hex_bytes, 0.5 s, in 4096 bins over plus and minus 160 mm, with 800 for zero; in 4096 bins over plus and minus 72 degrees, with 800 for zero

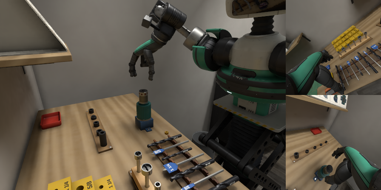R -8 154 596, -8 99 -9, -74 0 67, 71, tips 15 4 125, 24 90 125, 6 90 125, -10 40 66, -22 39 60. L 257 145 174, 0 100 0, 90 0 45, 96, tips 15 12 123, 21 -106 124, 4 -106 125, -13 -107 122, -28 -104 102. Base. Camera 1247, -1 37 93, 100 2 0

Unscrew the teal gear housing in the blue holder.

6E5872A427FB801824411800800800800800800800800800800800800800800800800800800800800800000800800800800800800800800800800800800800800800800800800
